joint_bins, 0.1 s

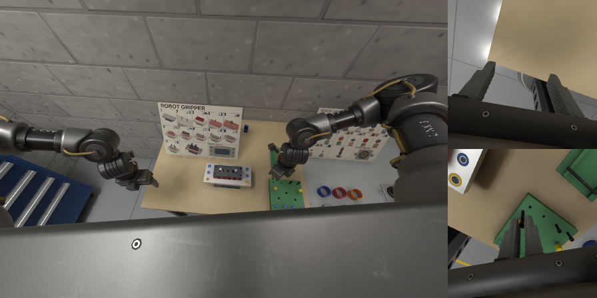R joints 81 36 -124 122 -58 -27 -49, 356 -257 131, 1 0 -100, 64 -77 0, 8. L joints 82 49 -123 127 -60 -27 -17, 336 317 151, 0 0 -100, 0 -100 0, 76. Torso joints 915. Base. Camera 117 -4 795, 51 -3 -86, -6 -100 0

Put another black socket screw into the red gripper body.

131 121 125 129 129 130 107 0 128 128 128 128 128 128 128 176 128 128 128 128
